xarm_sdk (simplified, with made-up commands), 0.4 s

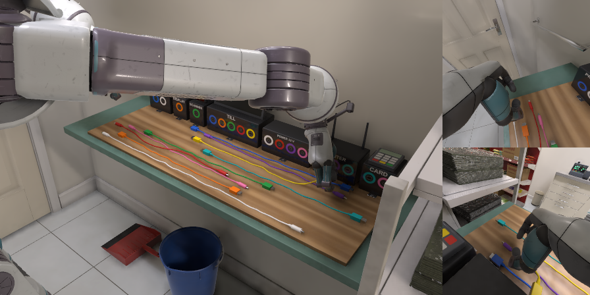R 707 -481 45, 9 -33 -94, -95 -30 1, 14, tips 24 34 133, 26 83 136, 8 54 93. L 558 331 149, 28 4 -96, 9 -100 -2, 11, tips 24 -36 133, 26 -81 135, 8 -54 93. Base. Camera -223 -839 730, 66 55 -51, 64 -77 0
right.set_servo_cartesian([706.6, -481.1, 45.5, 179.1, -20.1, -72.2])
right.set_gripper_position(103)
right.move_thumb(24.5, 33.6, 133.2)
right.move_index(25.5, 82.8, 135.5)
right.move_middle(8.3, 53.9, 93.3)
left.set_servo_cartesian([557.5, 330.7, 148.6, -179.0, -16.3, 4.8])
left.set_gripper_position(81)
left.move_thumb(24.1, -35.9, 133.3)
left.move_index(26.4, -80.6, 135.2)
left.move_middle(8.4, -54.5, 92.7)
base.move(0.0, 0.0, 0.0)

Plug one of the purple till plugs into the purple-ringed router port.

right.set_servo_cartesian([715.3, -501.8, 9.6, 179.3, -20.3, -72.1])
right.set_gripper_position(105)
right.move_thumb(24.5, 33.5, 133.2)
right.move_index(25.7, 83.4, 135.2)
right.move_middle(8.3, 54.0, 93.4)
left.set_servo_cartesian([558.3, 330.4, 149.1, -179.1, -16.3, 4.9])
left.set_gripper_position(79)
left.move_thumb(24.3, -36.4, 132.5)
left.move_index(26.4, -80.7, 135.3)
left.move_middle(8.4, -54.5, 92.8)
